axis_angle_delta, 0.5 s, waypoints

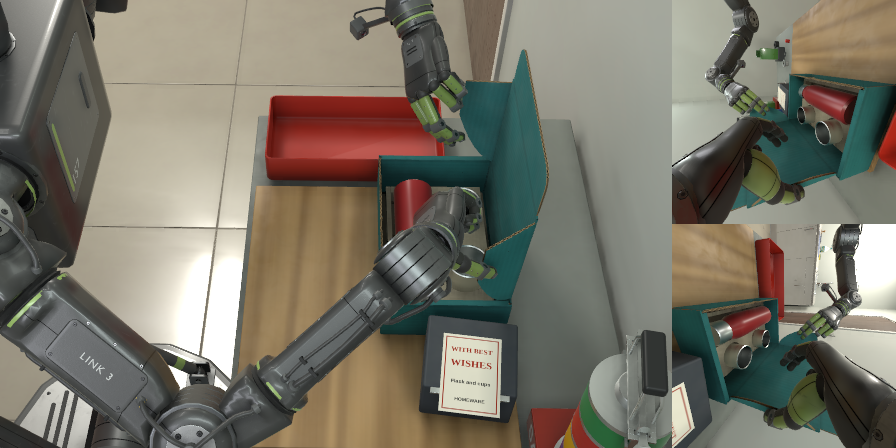R 604 -89 194, 70 24 -67, -32 95 0, 68, tips 16 4 124, 23 87 125, 6 87 125, -10 40 66, -21 39 59. L 602 147 192, 71 -22 -67, 31 95 1, 68, tips 16 -4 125, 23 -87 125, 6 -87 125, -10 -40 66, -21 -39 60. Camera 440 -790 1086, -1 63 -77, 100 2 0

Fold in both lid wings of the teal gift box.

right position: -0.2 0.2 0.1; rotation: -0.05 0.13 0.99 1.8; gripper: 5.3; thumb: -0.1 0.5 0.0; index: 0.0 0.0 0.0; middle: 0.0 0.0 0.0; ring: 0.0 0.0 0.0; little: 0.0 0.0 0.0
left position: -0.2 -0.2 0.0; rotation: 0.03 -0.04 -1.00 2.1; gripper: 6.3; thumb: -0.2 -0.5 0.0; index: 0.0 0.0 0.0; middle: 0.0 0.0 -0.1; ring: 0.0 0.0 0.0; little: 0.0 0.0 0.0
